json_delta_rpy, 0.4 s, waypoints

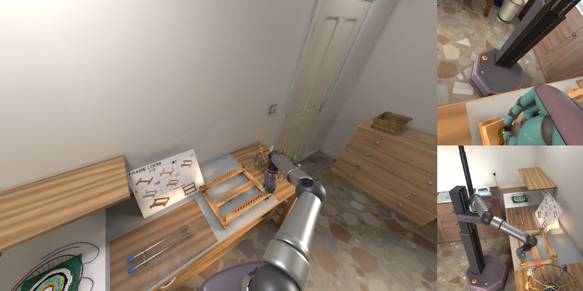R 541 -306 79, 15 -7 -99, -89 43 -17, 0, tips 9 37 122, 17 58 124, 7 44 71, -10 40 63, -21 40 56. Base. Camera 28 135 890, 78 -15 -60, -19 -98 0

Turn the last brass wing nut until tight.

{"arm": {"position": {"x": 0.0, "y": 0.0, "z": 2.0}, "rotation": {"roll": 0.1, "pitch": -0.1, "yaw": 10.6}, "grip": 0.04, "thumb": {"thumb_x": 5.9, "thumb_y": -5.4, "thumb_z": 1.6}, "index": {"index_x": -1.8, "index_y": 4.6, "index_z": 0.6}, "middle": {"middle_x": 0.0, "middle_y": -0.5, "middle_z": 0.2}, "ring": {"ring_x": 0.1, "ring_y": 0.0, "ring_z": -0.1}, "little": {"little_x": 0.0, "little_y": -0.1, "little_z": 0.0}}, "base": {"forward": -0.2, "left": 0.6, "turn_left": 0.0}}
